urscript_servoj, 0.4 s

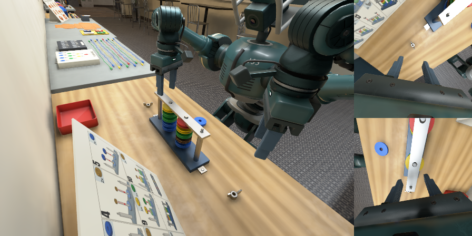R joints 117 15 -94 83 -65 96 -44, 452 -24 178, 0 -1 -100, 93 38 0, 56. L joints 143 55 -123 94 -61 101 -21, 430 327 215, 0 -1 -100, -81 -59 0, 50. Torso joints 255. Base. Camera 717 428 445, -46 -65 -60, -84 54 7
servoj([2.0382, 0.2643, -1.6468, 1.4433, -1.1354, 1.6830, -0.7737]) # right
rq_move(126) # right
servoj([2.4992, 0.9592, -2.1520, 1.6379, -1.0645, 1.7541, -0.3618]) # left
rq_move(138) # left
set_torso([0.255])
set_base([0.000, 0.000, 0.0000])

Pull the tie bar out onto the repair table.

servoj([2.0667, 0.0240, -1.6837, 1.2300, -1.0857, 1.6452, -0.3939]) # right
servoj([2.5191, 1.0080, -2.2068, 1.7076, -1.0892, 1.7191, 0.2447]) # left
